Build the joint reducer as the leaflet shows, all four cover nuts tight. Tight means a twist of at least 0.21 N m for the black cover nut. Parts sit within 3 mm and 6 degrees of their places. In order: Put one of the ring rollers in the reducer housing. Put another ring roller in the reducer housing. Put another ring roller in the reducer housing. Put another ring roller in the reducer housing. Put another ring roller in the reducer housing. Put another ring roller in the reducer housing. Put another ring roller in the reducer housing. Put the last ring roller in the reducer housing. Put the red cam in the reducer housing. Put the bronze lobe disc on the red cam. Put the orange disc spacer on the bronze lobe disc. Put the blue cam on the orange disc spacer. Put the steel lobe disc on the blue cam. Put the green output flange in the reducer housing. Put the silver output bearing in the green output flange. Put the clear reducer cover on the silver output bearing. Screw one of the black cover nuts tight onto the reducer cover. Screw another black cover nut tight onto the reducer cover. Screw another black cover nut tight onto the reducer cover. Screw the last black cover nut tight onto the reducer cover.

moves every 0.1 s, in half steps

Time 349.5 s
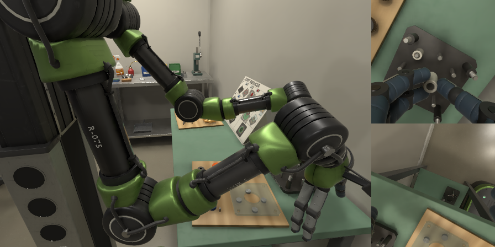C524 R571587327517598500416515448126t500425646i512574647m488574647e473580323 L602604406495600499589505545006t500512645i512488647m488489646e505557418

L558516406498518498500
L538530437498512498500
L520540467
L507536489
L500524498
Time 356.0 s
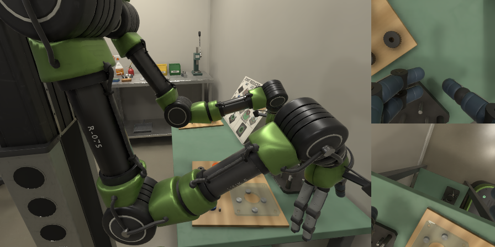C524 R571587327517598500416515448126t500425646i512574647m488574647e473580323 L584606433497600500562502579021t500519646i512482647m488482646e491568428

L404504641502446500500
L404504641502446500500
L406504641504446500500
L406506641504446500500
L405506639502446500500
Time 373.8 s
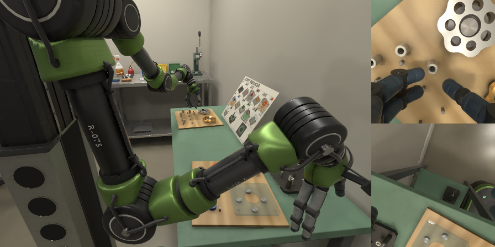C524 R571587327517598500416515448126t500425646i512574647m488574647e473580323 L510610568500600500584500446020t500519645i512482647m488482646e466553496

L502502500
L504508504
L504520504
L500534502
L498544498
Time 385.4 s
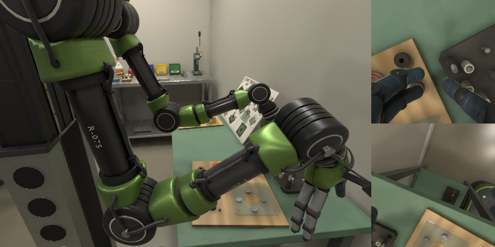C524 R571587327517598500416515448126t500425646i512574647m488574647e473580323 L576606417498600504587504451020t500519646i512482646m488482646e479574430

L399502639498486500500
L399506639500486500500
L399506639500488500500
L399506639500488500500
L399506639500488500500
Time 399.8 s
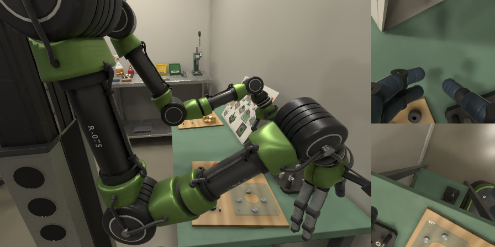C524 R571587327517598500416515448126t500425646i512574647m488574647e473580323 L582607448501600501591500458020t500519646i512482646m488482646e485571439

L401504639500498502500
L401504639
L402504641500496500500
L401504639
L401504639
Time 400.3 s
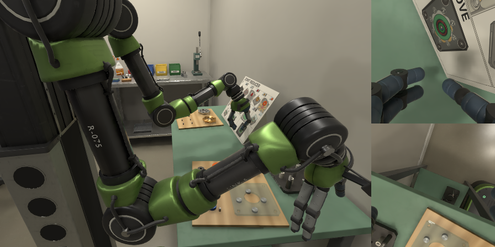C524 R571587327517598500416515448126t500425646i512574647m488574647e473580323 L562608478501600501591499459020t500519646i512482646m488482646e472575446

L401504639500498502500
L401502639
L401504639500496502500
L401502639
L401502639
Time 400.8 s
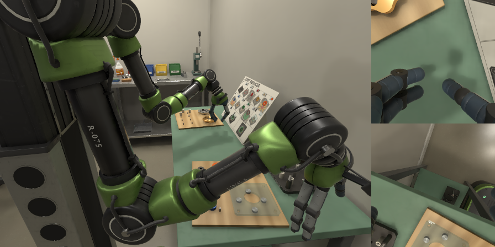C524 R571587327517598500416515448126t500425646i512574647m488574647e473580323 L542609507501600501592500461020t500519646i512482646m488482646e466576454

L401502637500498500500
L401502639
L401504637500496500500
L401502639
L401502637
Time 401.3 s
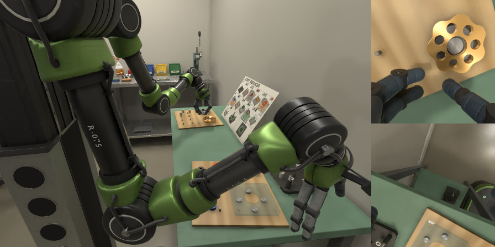C524 R571587327517598500416515448126t500425646i512574647m488574647e473580323 L522610537501600500593499463020t500519646i512482646m488482646e464572468

L401502637502498502500
L401502637500496502500
L401502637
L401500637
L403500633502498500500
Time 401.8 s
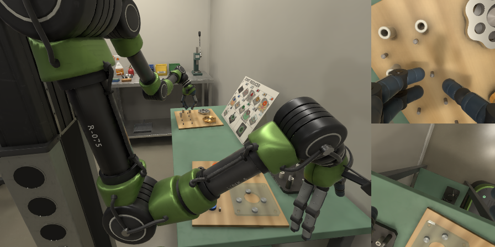C524 R571587327517598500416515448126t500425646i512574647m488574647e473580323 L501611566500600499593499464020t500519646i512482646m488482646e461561488

L418498612
L438498583502498500500
L463498547
L481498521
hold
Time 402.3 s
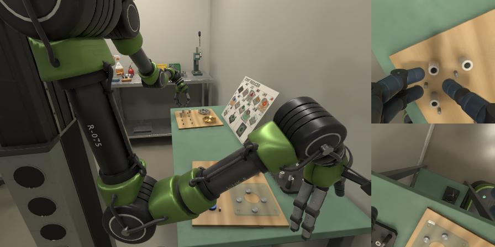C524 R571587327517598500416515448126t500425646i512574647m488574647e473580323 L491611581501600500594499465020t500519646i512482646m488482646e457549502

hold
hold
hold
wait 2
L500496494
hold
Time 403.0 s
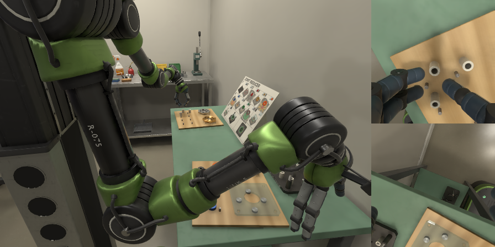C524 R571587327517598500416515448126t500425646i512574647m488574647e473580323 L491611581501600500594499465020t500519646i512482646m488482646e457549502

hold
hold
hold
L504502500
L506506502
L506518502
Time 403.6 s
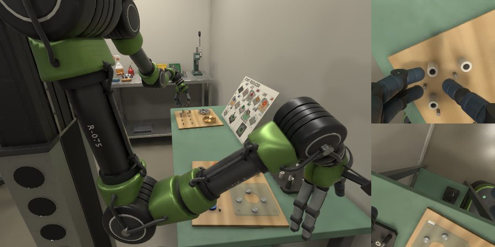C524 R571587327517598500416515448126t500425646i512574647m488574647e473580323 L492612581501600500594499465020t500519646i512482646m488482646e458549502

L504530500
L500540498
L500540498
L498532496
L498520498
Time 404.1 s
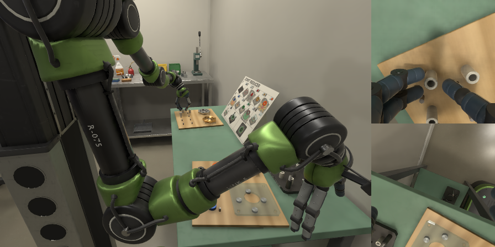C524 R571587327517598500416515448126t500425646i512574647m488574647e473580323 L492620581500600500594499465020t500519646i512482646m488482646e458547504

hold
hold
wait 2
Lt500495500i500504500m500504500
hold
Lt500495500i500505500
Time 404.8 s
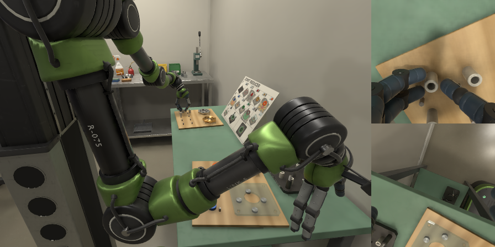C524 R571587327517598500416515448126t500425646i512574647m488574647e473580323 L492621581501600500594499465014t500516646i512484646m488485646e458547504

Lt500495500i500505500m500504500
Lt500495500i500505500m500504500
Lt500497500i500505500m500504500
L500496496t500498499i500501499m500501500
L500492496t500495498i500503499m500502499
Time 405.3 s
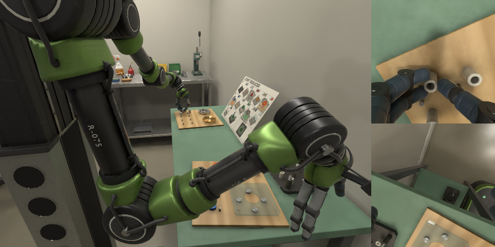C524 R571587327517598500416515448126t500425646i512574647m488574647e473580323 L492620581501600500594499465008t500513646i512488647m488487647e458547504

L500480498t500492497i500504498m500504498
L498466498t500493497i500505498
L503456488i500506498m500505498
L514450469500502500500
L534456441500504502500m500506498
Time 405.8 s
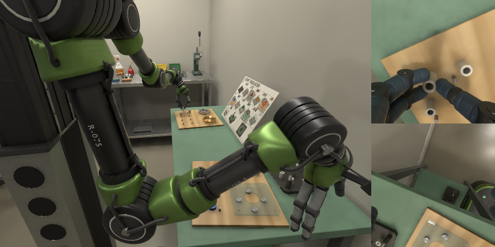C524 R571587327517598500416515448126t500425646i512574647m488574647e473580323 L493614579501600500594499465006t500511645i512488647m488487646e458550501

L552468414500506502500
L568482389500508502500
L577490372500510500500
L583492364500510500500
L583492362500510500500
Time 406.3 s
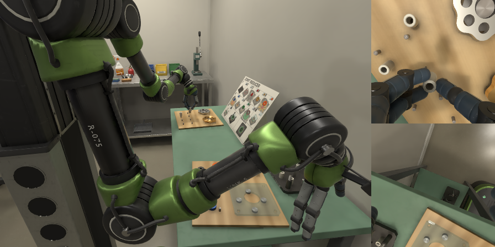C524 R571587327517598500416515448126t500425646i512574647m488574647e473580323 L507610558500600501592501460006t500511645i512488647m488488646e462564484

L584490360500510500500
L585490362500510500500
L585492362500510500500
L585492362500510500500
L584492360498510500500
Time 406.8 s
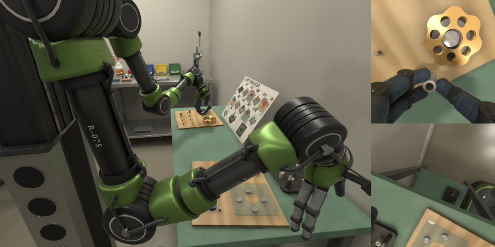C524 R571587327517598500416515448126t500425646i512574647m488574647e473580323 L526608529499600502588502453006t500511645i512488647m488488646e465572466

L584492360498510500500
L585492362500510500500
L585492362500510500500
L585490362500510500500
L585492362500510500500
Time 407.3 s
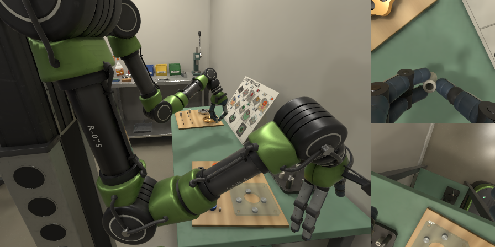C524 R571587327517598500416515448126t500425646i512574647m488574647e473580323 L544607500498600502585503447006t500511645i512488647m488488646e467575454

L585492362500510500500
L585492362498510500500
L585492364498510500500
L585490364500510500500
L585490364500510500500
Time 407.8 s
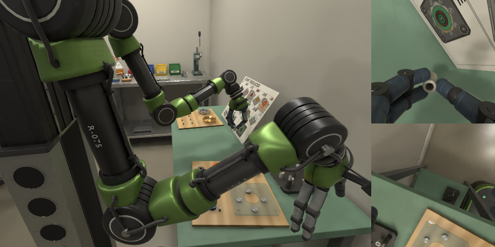C524 R571587327517598500416515448126t500425646i512574647m488574647e473580323 L562606471497600503581504441006t500511645i512488647m488488646e474575447

L583490362500510500500
L583492362500510500500
L583492362500510500500
L585492362500510500500
L585492364500510500500
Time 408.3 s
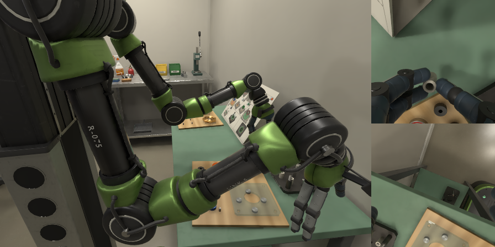C524 R571587327517598500416515448126t500425646i512574647m488574647e473580323 L580604442496600504576505435006t500511645i512488647m488488646e486570439

L583494364498508498500
L581496368498508498500
L570504383498508498500
L556516408500508500500
L536528439
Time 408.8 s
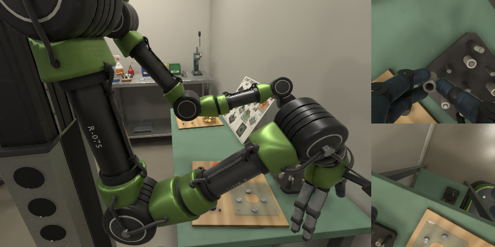C524 R571587327517598500416515448126t500425646i512574647m488574647e473580323 L597605416496600504572506431006t500511645i512488647m488488646e501561430

L518538469
L505536490
L500524498
L498512502
hold
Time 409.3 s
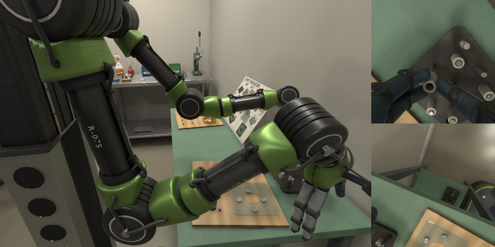C524 R571587327517598500416515448126t500425646i512574647m488574647e473580323 L599611412496600504571506430006t500511645i512488647m488488646e503560429

L498500502500500498500
hold
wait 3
L496500502
hold
Lt500495499i500506498
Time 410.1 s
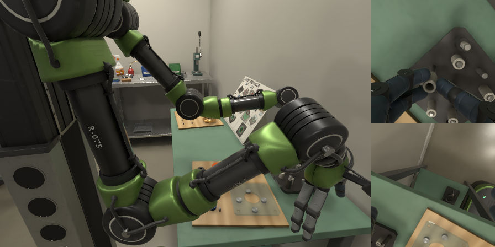C524 R571587327517598500416515448126t500425646i512574647m488574647e473580323 L599612412496600504571505430006t500511645i512488647m488488646e502560429

L496498502
hold
hold
hold
L500498500500500498500
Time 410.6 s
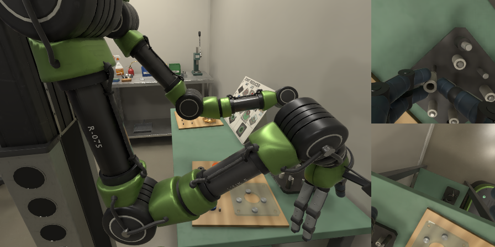C524 R571587327517598500416515448126t500425646i512574647m488574647e473580323 L599611412497600504571505430006t500512646i512489647m488488646e502560429

L502498502498500494500
L502500502497500492500
L500502502
L498504500
L498506500
